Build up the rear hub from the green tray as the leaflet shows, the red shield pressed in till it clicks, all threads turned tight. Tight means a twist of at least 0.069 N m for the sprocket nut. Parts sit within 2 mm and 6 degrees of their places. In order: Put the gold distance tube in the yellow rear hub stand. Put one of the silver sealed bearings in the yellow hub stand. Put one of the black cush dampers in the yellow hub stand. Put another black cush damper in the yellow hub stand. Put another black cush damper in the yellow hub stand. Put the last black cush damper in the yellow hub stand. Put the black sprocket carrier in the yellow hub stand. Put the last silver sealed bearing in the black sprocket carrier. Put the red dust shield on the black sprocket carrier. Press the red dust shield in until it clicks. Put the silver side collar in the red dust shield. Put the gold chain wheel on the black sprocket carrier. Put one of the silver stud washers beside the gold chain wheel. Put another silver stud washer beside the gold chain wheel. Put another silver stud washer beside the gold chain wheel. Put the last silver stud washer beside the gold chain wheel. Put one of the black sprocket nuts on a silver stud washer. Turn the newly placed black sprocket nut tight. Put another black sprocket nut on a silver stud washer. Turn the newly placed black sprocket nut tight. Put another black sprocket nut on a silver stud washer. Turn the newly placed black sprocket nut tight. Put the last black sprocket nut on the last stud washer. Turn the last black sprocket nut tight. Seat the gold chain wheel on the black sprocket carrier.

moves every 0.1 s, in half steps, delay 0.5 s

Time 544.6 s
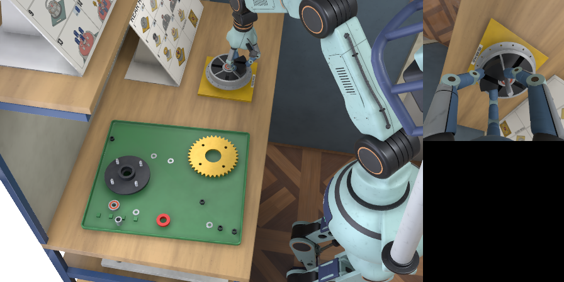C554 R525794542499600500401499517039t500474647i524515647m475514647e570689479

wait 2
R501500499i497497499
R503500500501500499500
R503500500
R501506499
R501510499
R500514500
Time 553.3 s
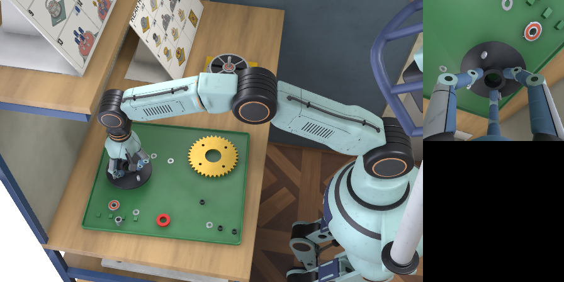C554 R445799445500600500401500510041t500471646i524513646m476515646e529717438

R580484606501504499500
R580494606
R579498604500502497500
R579498601500504497500
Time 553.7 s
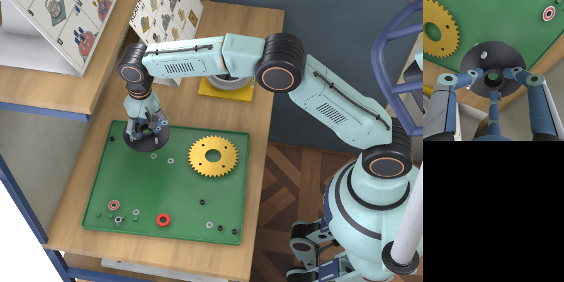C554 R459778464499600499401499511041t500471646i524513646m476515646e541698445

R580498603
R579498601500502500500
R579498601500502500500
R579498604501502499500
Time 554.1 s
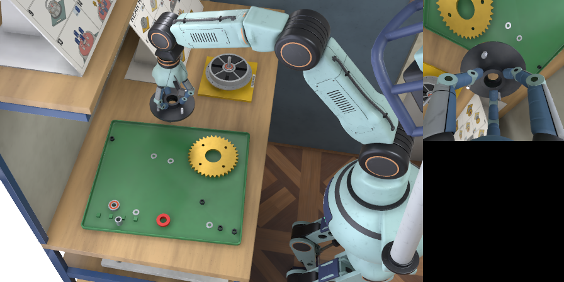C554 R476775487499600500401499513041t500471646i523514646m475514646e553689453

R577498603501502499500
R575498597501502499500
R567498588
R555498571
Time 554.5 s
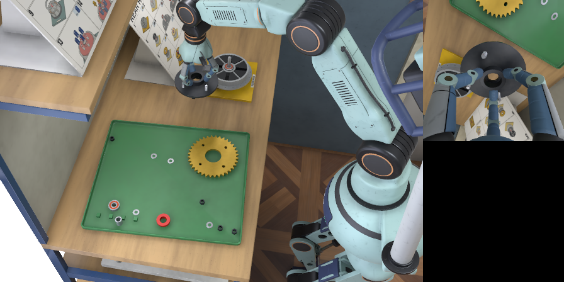C554 R493775510499600499401500515041t500471646i523514646m475514646e560685462

R537498548
R521498530
R509510513
R501522501
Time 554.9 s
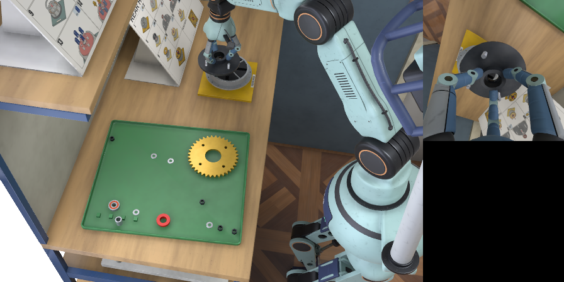C554 R510775533500600500401500516041t500471646i523514646m475514646e566686471

R499526499i473483484
R499522499
R501512499500502500500
R500502500
